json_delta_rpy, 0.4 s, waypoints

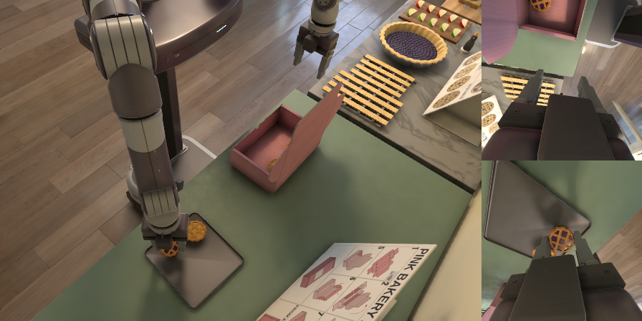R 424 -404 44, 0 1 -100, -77 -64 -1, 47. L 384 188 202, -1 0 -100, -100 -1 1, 70. Base. Camera 734 -599 876, -34 48 -81, 76 64 7

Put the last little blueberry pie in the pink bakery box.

{"right": {"position": {"x": -5.1, "y": 93.9, "z": 44.8}, "rotation": {"roll": 0.0, "pitch": 0.4, "yaw": 10.6}, "grip": 0.49}, "left": {"position": {"x": -0.5, "y": 0.9, "z": 0.0}}, "base": {"forward": -0.1, "left": -0.2, "turn_left": 0.0}}
